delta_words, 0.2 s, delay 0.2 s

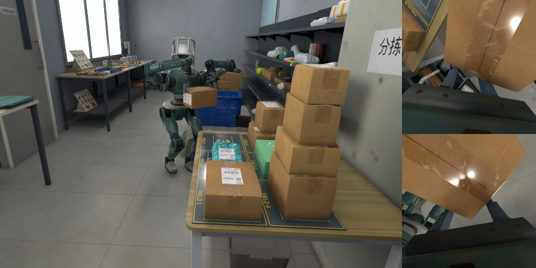R -99 354 1935, -5 100 1, -24 0 -97, 73. L 118 360 1980, 23 93 -29, -49 37 79, 44. Base. Camera 1307, 1 34 94, 100 -3 0

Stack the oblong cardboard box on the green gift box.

R right 7 up 2 away 5 ccw 1 tipright 1 close 4 L left 6 up 2 near 1 ccw 1 B494473437
